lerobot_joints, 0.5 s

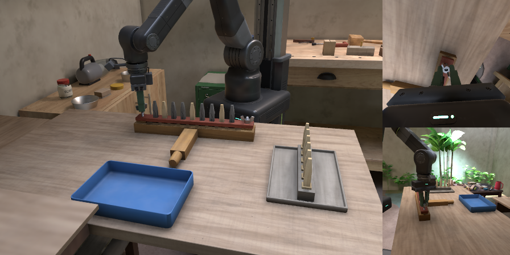R joints 7 35 94 0 51 -145, 503 -116 85, 0 0 -100, -67 -74 0, 17. Torso joints 462. Base. Camera 1161 692 469, -68 -61 -41, -65 76 -4
{"j1.pos": 6.5, "j2.pos": 34.7, "j3.pos": 94.3, "j4.pos": 0.2, "j5.pos": 50.9, "j6.pos": -144.8, "grip.pos": 15, "t1.pos": 462.4, "forward.pos": 0.0, "left.pos": 0.0, "turn_left.pos": 0.0}

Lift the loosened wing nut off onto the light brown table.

{"j1.pos": 13.5, "j2.pos": 41.5, "j3.pos": 86.1, "j4.pos": 0.1, "j5.pos": 52.2, "j6.pos": -151.7, "grip.pos": 0, "t1.pos": 462.4, "forward.pos": 0.1, "left.pos": 0.0, "turn_left.pos": 0.0}
